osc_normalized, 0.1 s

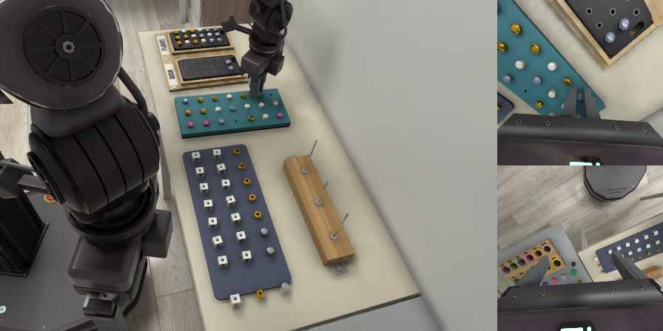R 406 -326 257, 0 0 -100, 0 100 0, 110. L 532 224 32, 0 0 -100, 44 90 0, 11. Base. Camera 496 -490 693, 4 60 -80, 99 8 12

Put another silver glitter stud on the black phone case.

[0.000, 0.000, 0.000, 0.000, 0.000, 0.000, -1.00, -0.050, 0.058, 0.053, 0.003, 0.000, 0.007, 0.99, 0.000, 0.000, 0.000]
